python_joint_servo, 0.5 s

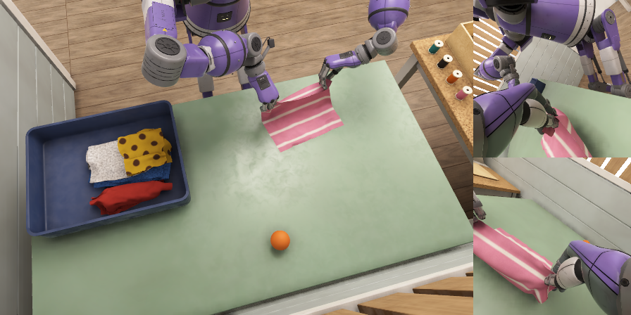R joints 131 11 -116 131 44 -77 121, 377 71 109, 2 9 -100, 97 23 4, 0, tips 19 47 124, 16 56 127, 5 41 122, -13 47 122. L joints 70 94 -63 113 143 -63 -126, 344 287 110, 28 -33 -90, 41 89 -20, 0, tips 16 -47 124, 22 -56 127, 3 -47 125, -13 -47 122. Torso joints 407. Base. Camera 897 -183 1040, -36 10 -93, 25 97 1
right.servo_j([2.282, 0.185, -2.017, 2.294, 0.766, -1.338, 2.118])
right.gripper.move(0.000)
right.move_thumb(0.019, 0.047, 0.124)
right.move_index(0.016, 0.056, 0.127)
right.move_middle(0.005, 0.041, 0.122)
right.move_ring(-0.013, 0.047, 0.122)
left.servo_j([1.222, 1.643, -1.101, 1.965, 2.496, -1.102, -2.191])
left.gripper.move(0.000)
left.move_thumb(0.016, -0.047, 0.124)
left.move_index(0.022, -0.056, 0.127)
left.move_middle(0.003, -0.047, 0.125)
left.move_ring(-0.013, -0.047, 0.122)
torso.move(0.407)
base.move(0.000, 0.000, 0.000)

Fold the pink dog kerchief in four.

right.servo_j([2.280, 0.188, -2.007, 2.288, 0.781, -1.336, 2.102])
right.move_thumb(0.018, 0.069, 0.114)
right.move_index(0.019, 0.037, 0.119)
right.move_middle(0.005, 0.039, 0.121)
left.servo_j([1.221, 1.647, -1.102, 1.961, 2.508, -1.097, -2.180])
left.move_thumb(0.018, -0.073, 0.113)
left.move_index(0.019, -0.038, 0.120)
left.move_middle(0.005, -0.040, 0.121)
torso.move(0.405)
